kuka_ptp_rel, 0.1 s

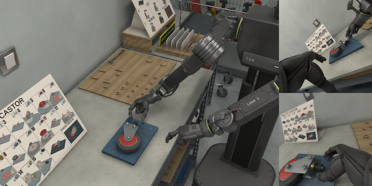R joints 100 -11 146 115 5 -56 -60, 508 -400 59, 79 20 -58, 12 -98 -17, 45, tips 12 11 105, 20 68 105, 5 68 105, -8 33 56, -18 33 50. L joints 103 -6 -141 68 61 9 63, 590 -148 116, 13 -26 -96, -43 85 -29, 81, tips 13 10 103, 20 -86 105, 5 -90 106, -8 -34 55, -18 -33 50. Torso joints 772. Base. Camera 1311 148 938, -66 -44 -61, -55 83 0

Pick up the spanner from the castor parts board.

R: PTP_REL {A1 3.98, A2 0.53, A3 -0.03, A4 1.31, A5 -4.43, A6 4.56, A7 -1.63}
R: GRIP(60.3)
L: GRIP(80.4)
